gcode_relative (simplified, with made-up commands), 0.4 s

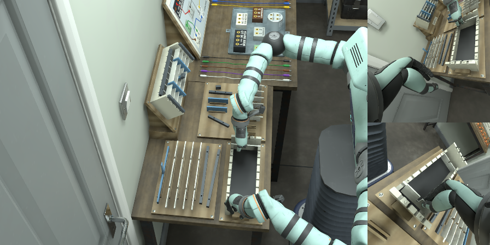R 486 -12 67, 6 -35 -94, -4 94 -35, 0, tips 14 35 104, 18 43 106, 3 44 105. L 478 347 189, 0 0 -100, -77 64 0, 18, tips 13 -24 105, 18 -54 105, 4 -55 105. Base. Camera 462 1104 1523, 13 -63 -76, -99 -14 -6

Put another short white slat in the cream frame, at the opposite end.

T1 G91 G1 X-2.3 Y-0.2 Z-7.4 A-0.2 B0.8 C-0.3 S0.5
T2 G91 G1 X0.0 Y0.0 Z0.0 A0.0 B0.0 C0.0 S18.1
